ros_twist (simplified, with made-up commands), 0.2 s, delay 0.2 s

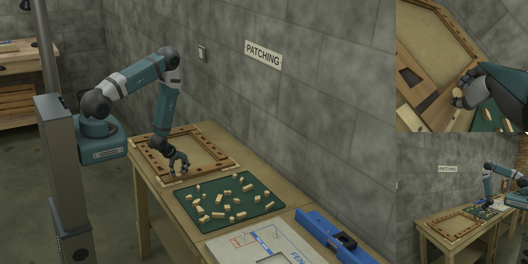R 423 81 40, -1 0 -100, 98 18 -1, 34, tips 16 21 125, 22 69 126, 4 70 125. Base. Camera -255 -1377 1073, 42 78 -46, 88 -47 0

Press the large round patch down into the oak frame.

twist: {linear: {x: 0.000, y: 0.000, z: 0.000}, angular: {x: 0.00, y: 0.00, z: 0.00}}
gripper: {position: 0.043}
thumb: {thumb_x: 0.000, thumb_y: 0.000, thumb_z: 0.000}
index: {index_x: -0.005, index_y: -0.001, index_z: 0.001}
middle: {middle_x: 0.000, middle_y: 0.000, middle_z: 0.000}
cmd_vel: {linear: {x: 0.000, y: 0.000}, angular: {z: 0.00}}
